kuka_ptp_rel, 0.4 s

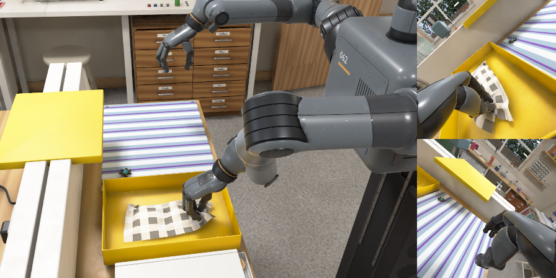R joints -37 74 34 120 73 -58 13, 444 -510 211, -1 0 -100, 100 -1 -1, 50, tips 17 14 124, 27 80 125, 6 80 124, -16 80 121. L joints 96 21 -125 114 35 -64 141, 444 -59 25, -1 0 -100, -100 0 1, 0, tips 16 -40 124, 24 -52 125, 6 -51 126, -13 -48 121. Torso joints 700. Camera 598 738 834, -17 -79 -58, -98 18 4

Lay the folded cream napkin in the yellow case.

R: GRIP(49.5)
L: PTP_REL {A1 -0.22, A2 -0.01, A3 -0.09, A4 0.28, A5 -0.33, A6 -0.33, A7 0.29}
L: SET_thumb({thumb_x 0.3, thumb_y 1.5, thumb_z 0.8})
L: SET_middle({middle_x 0.0, middle_y -1.0, middle_z 0.3})
